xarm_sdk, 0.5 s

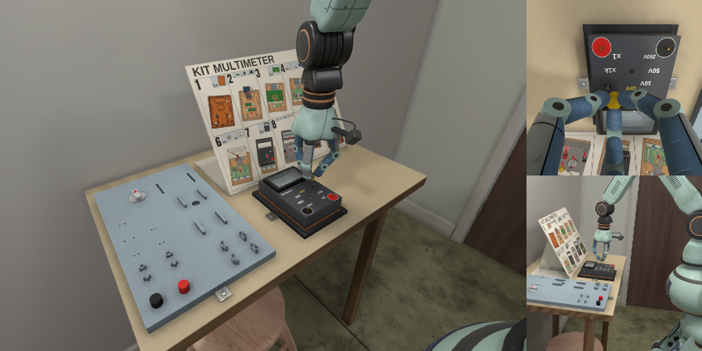R 428 -81 71, 0 0 -100, 38 92 0, 11, tips 0 -14 146, 11 6 146, -12 7 146. Camera 33 255 399, 73 -40 -55, -49 -87 -1
arm.set_servo_cartesian([428.3, -81.2, 71.4, 179.9, -0.2, 157.6])
arm.set_gripper_position(68)
arm.move_thumb(0.0, -14.4, 146.3)
arm.move_index(11.5, 6.5, 146.2)
arm.move_middle(-11.8, 6.7, 146.1)

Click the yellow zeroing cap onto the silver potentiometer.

arm.set_servo_cartesian([427.6, -90.2, 60.5, 180.4, -0.4, 157.5])
arm.set_gripper_position(0)
arm.move_thumb(0.0, -6.7, 142.6)
arm.move_index(1.5, 0.8, 140.6)
arm.move_middle(-1.8, 1.4, 141.0)
